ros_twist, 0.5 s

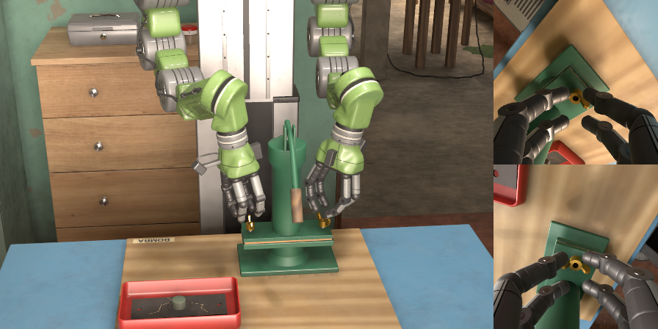R 479 -31 133, -1 16 -99, -94 -34 -5, 14, tips 19 -15 146, 18 15 146, -18 15 147, -18 -15 146. L 475 134 133, 0 -21 -98, 66 73 -16, 14, tips 18 15 147, 18 -15 146, -18 -15 147, -18 15 146. Base. Camera 1903 -97 864, -91 4 -40, 5 100 -1

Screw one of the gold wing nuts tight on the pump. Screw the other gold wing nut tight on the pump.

right_twist: {linear: {x: 0.001, y: 0.012, z: -0.007}, angular: {x: 0.18, y: -0.43, z: 2.06}}
right_gripper: {position: 0.012}
right_thumb: {thumb_x: 0.000, thumb_y: 0.004, thumb_z: 0.000}
right_index: {index_x: 0.000, index_y: -0.004, index_z: 0.000}
right_middle: {middle_x: 0.000, middle_y: -0.006, middle_z: 0.000}
right_ring: {ring_x: 0.000, ring_y: 0.002, ring_z: 0.000}
left_twist: {linear: {x: 0.000, y: -0.012, z: -0.009}, angular: {x: -0.06, y: 0.50, z: 2.07}}
left_gripper: {position: 0.011}
left_thumb: {thumb_x: 0.000, thumb_y: -0.006, thumb_z: 0.000}
left_index: {index_x: 0.000, index_y: 0.004, index_z: 0.000}
left_middle: {middle_x: 0.000, middle_y: 0.006, middle_z: 0.000}
left_ring: {ring_x: 0.000, ring_y: -0.003, ring_z: -0.001}
cmd_vel: {linear: {x: 0.000, y: 0.000}, angular: {z: 0.000}}
